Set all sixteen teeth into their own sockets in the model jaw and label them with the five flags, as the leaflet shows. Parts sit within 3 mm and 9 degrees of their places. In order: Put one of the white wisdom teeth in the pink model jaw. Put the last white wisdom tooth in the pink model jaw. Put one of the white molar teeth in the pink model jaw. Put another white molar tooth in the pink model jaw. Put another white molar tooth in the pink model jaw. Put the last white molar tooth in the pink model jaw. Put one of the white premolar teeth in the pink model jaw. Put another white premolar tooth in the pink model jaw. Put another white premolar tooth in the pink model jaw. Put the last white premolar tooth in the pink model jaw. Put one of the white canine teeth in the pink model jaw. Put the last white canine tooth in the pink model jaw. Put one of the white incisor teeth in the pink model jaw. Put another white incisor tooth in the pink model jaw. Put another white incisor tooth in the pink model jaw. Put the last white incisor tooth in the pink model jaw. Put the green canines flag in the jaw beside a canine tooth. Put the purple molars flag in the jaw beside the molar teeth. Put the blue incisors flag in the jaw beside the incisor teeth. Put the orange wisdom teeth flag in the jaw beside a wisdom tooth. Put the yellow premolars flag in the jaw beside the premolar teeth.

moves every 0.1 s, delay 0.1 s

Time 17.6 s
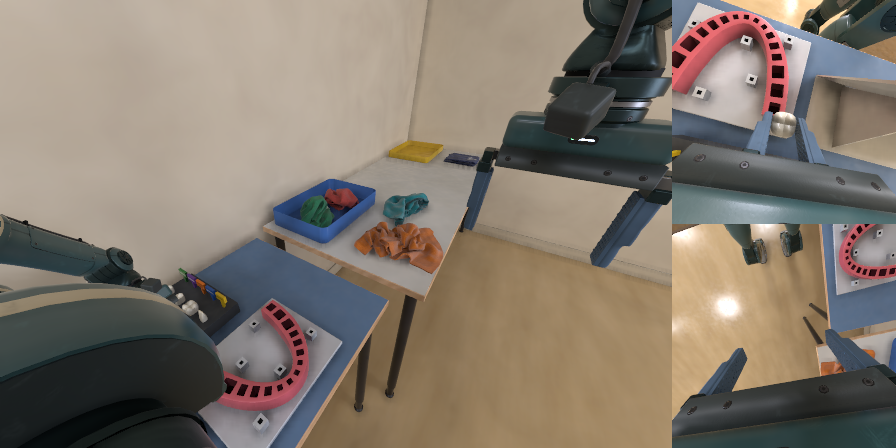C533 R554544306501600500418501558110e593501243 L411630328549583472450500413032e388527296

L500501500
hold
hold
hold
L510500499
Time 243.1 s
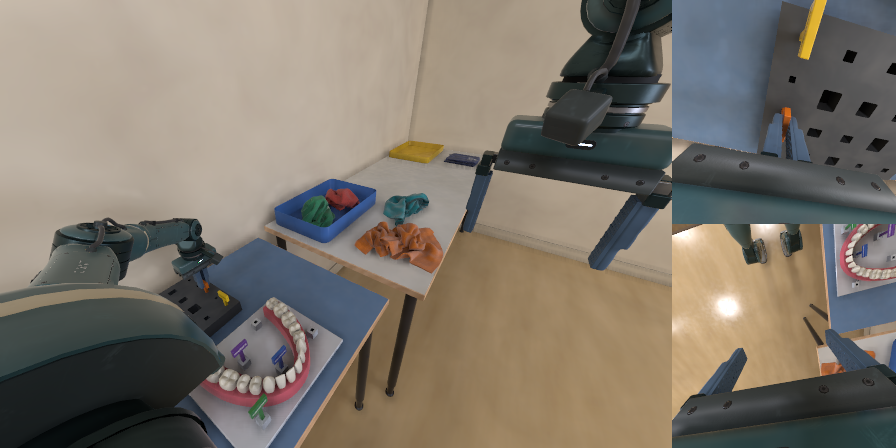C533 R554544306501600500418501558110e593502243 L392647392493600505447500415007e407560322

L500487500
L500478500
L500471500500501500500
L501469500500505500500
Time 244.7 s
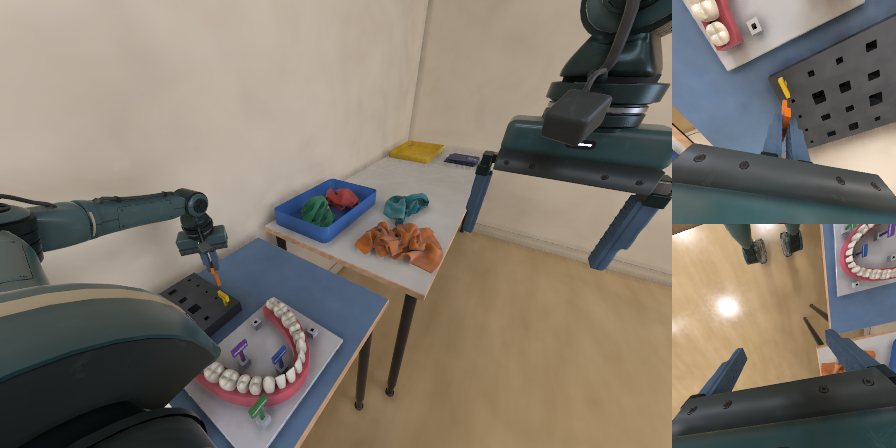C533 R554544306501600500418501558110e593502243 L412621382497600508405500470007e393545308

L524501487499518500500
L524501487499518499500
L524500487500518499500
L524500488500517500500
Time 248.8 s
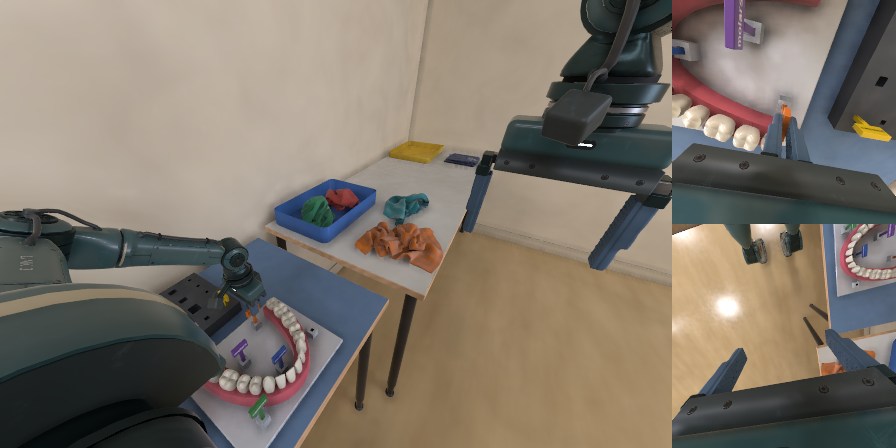C533 R554544306501600500418501558110e593502243 L441645365504600507417500556007e396551313

hold
L500501500
hold
L500498500
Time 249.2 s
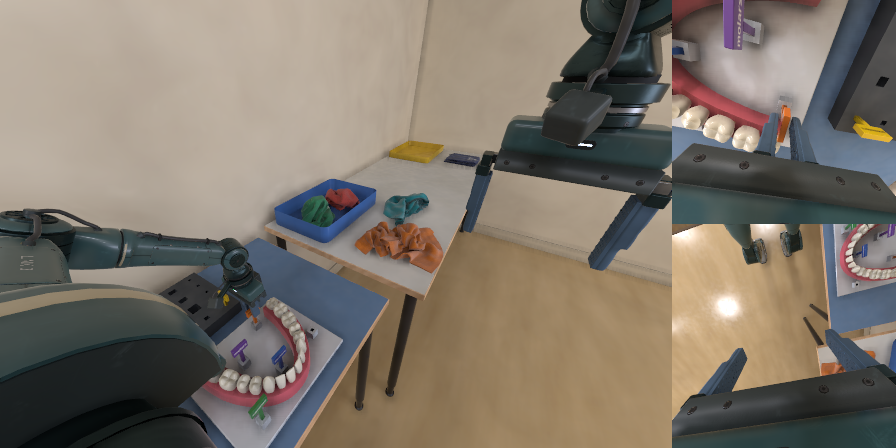C533 R554544306501600500418501558110e593502243 L441645365504600507417500556017e396551313

L500491500
L500483501
L500481501
L499483500500501500500
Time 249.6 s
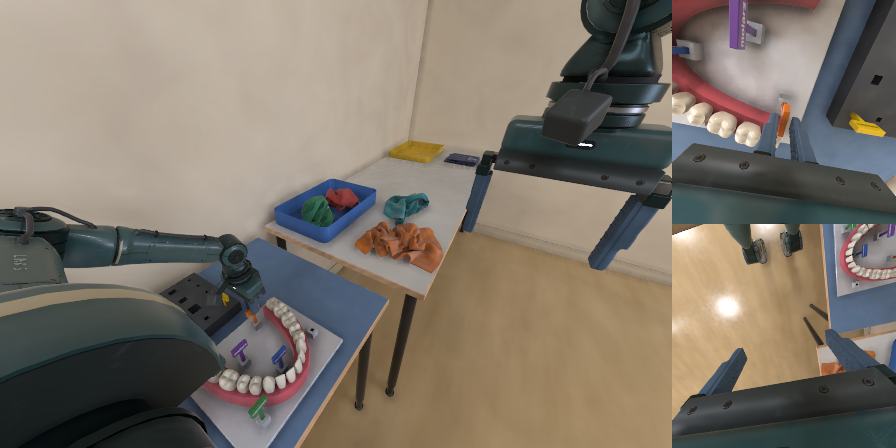C533 R554544306501600500418501558110e593502243 L441641365504600507417500556017e395549312

L496489502500504500500
L495495503500507500500
L493498504499511500500
L491499504499515500500
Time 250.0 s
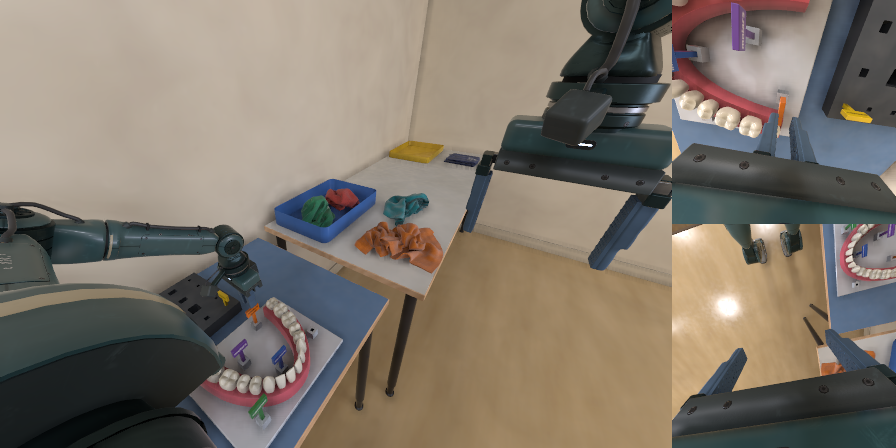C533 R554544306501600500418501558110e593502243 L439636366505600507421500561017e394547311

L491499504500517500500
L491499505500518501500
L491499505499518501500
L491500505499517501500
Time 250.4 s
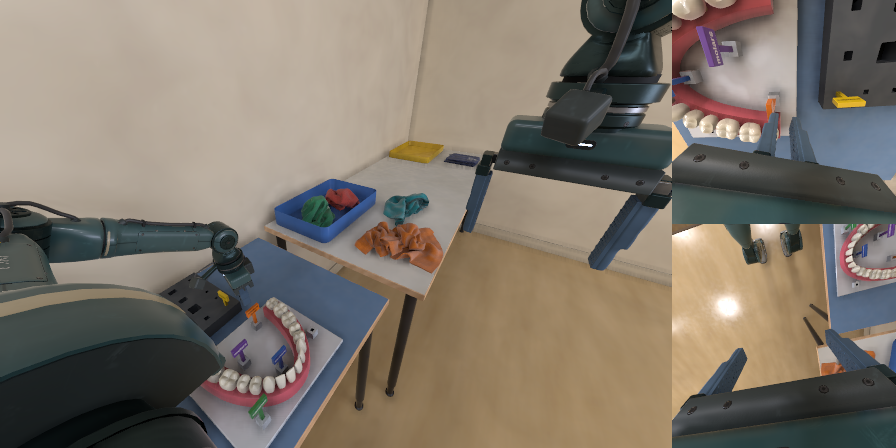C533 R554544306501600500418501558110e593502243 L435636367505600504438500579017e394547310

L491500505500517501500
L490500505500518501500
L490500504500518501500
L491500504500518501500
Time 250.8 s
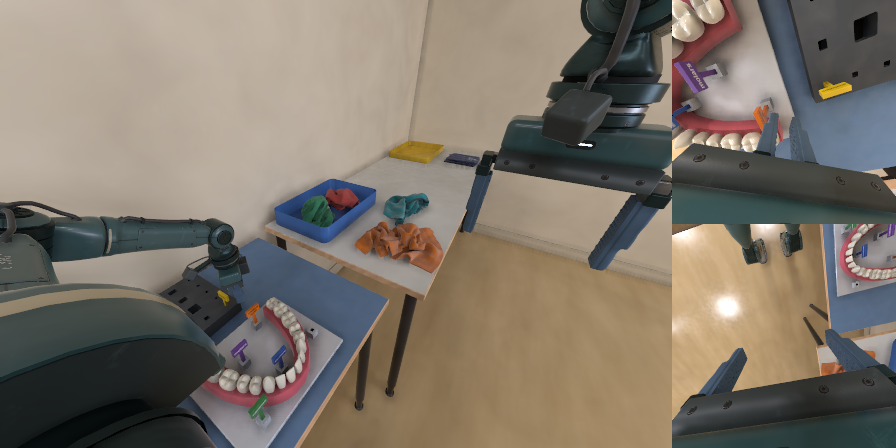C533 R554544306501600500418501558110e593502243 L431636370505600502461500592017e394547311

L491500505500518501500
L491500505499517501500
L491500505499517501500
L491500505500518500500
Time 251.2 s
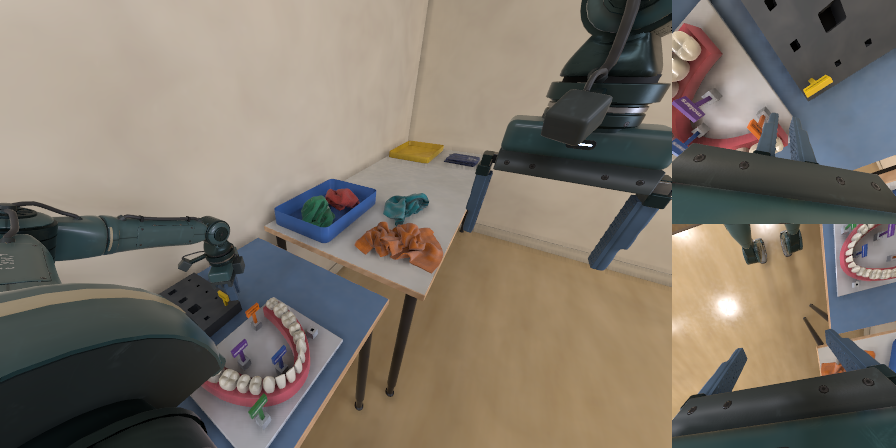C533 R554544306501600500418501558110e593502243 L427636372504600500487500599017e395548311

L490500505501518500500
L490500505501518501500
L490500505500518501500
L491500505500517501500
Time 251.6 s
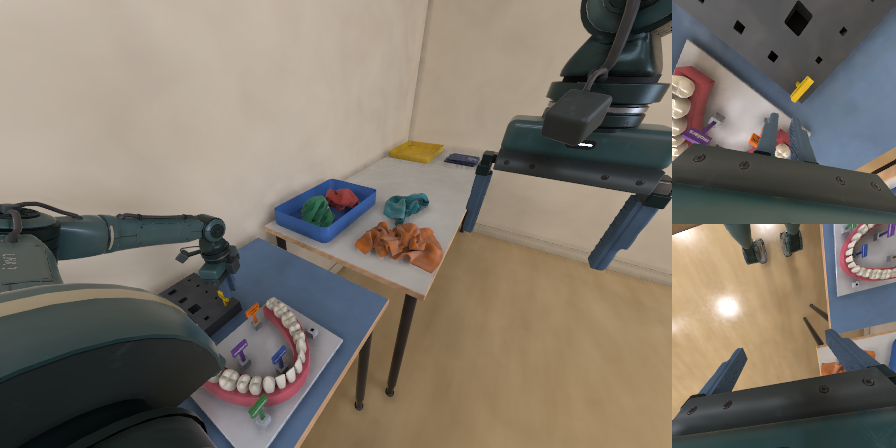C533 R554544306501600500418501558110e593502243 L423636374503600500515500599017e395548312

L491500506500517501500
L491500505501517501500
L491500505501517501500
L491500505500515501500
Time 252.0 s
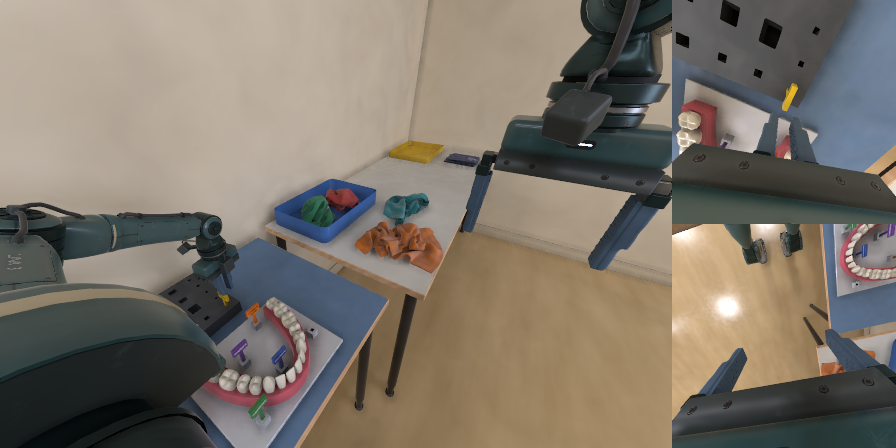C533 R554544306501600500418501558110e593502243 L419636376501600499540500592017e396549312

L491500505500509500500
L491500505
L494500503
L497500502
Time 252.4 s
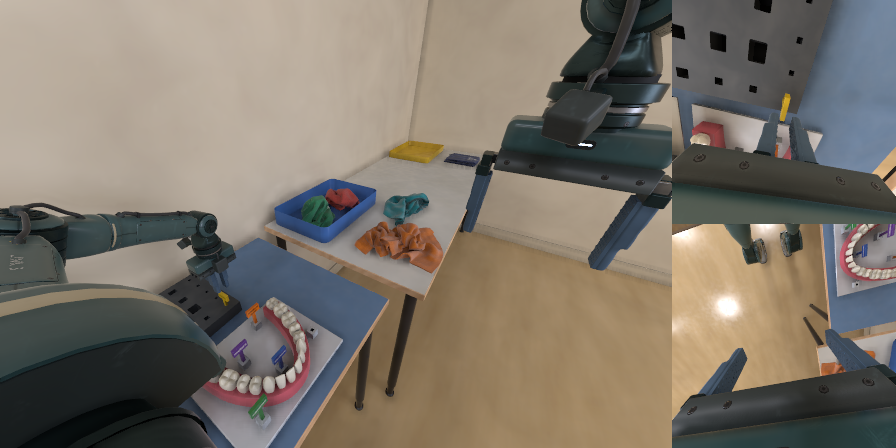C533 R554544306501600500418501558110e593502243 L415636378501600500553500585017e396549313

hold
hold
hold
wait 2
L499509500500501501506
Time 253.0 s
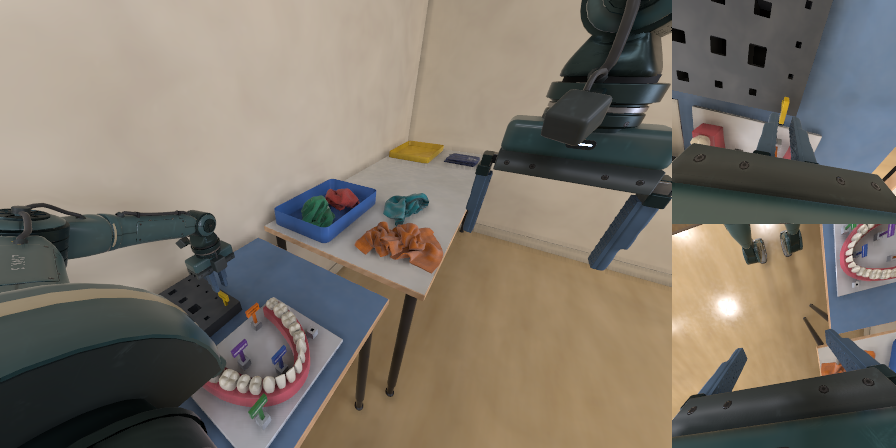C533 R554544306501600500418501558110e593502243 L414636379500600500553500585017e396550313

L499517500
L499520500
L500518500
L500516500
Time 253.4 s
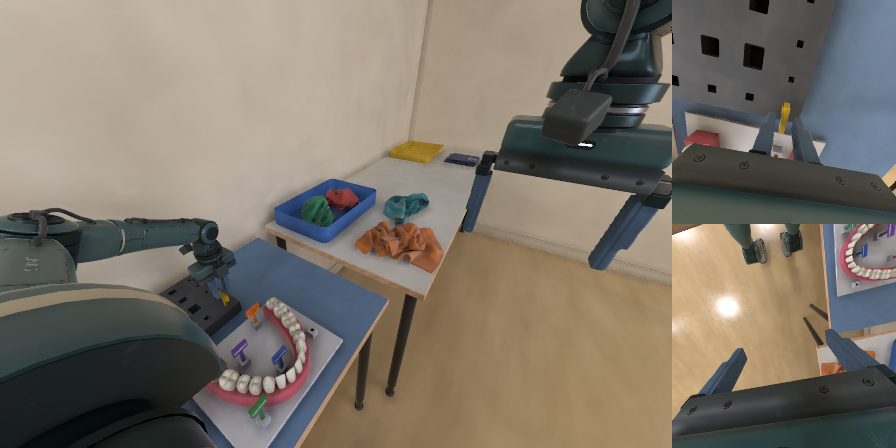C533 R554544306501600500418501558110e593502243 L414642379500600500554501584023e398552314

L500512500
L500507500
hold
L500500500
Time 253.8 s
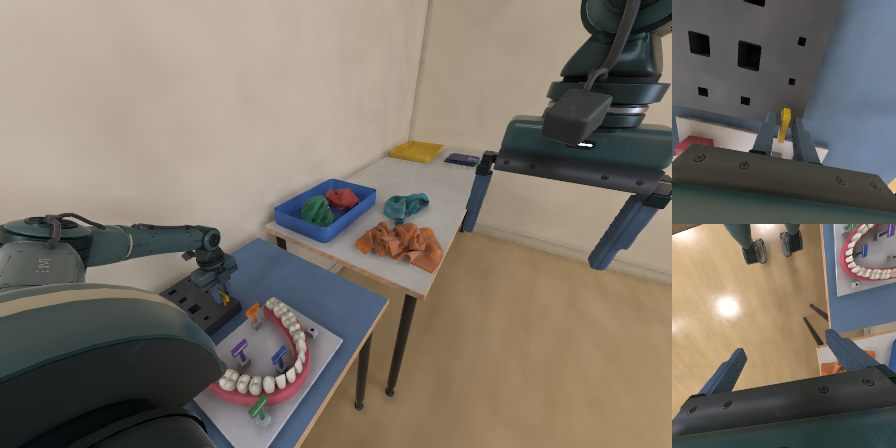C533 R554544306501600500418501558110e593502243 L414647379500600500554501584023e399554316

hold
L500500500500500500483
hold
hold
hold
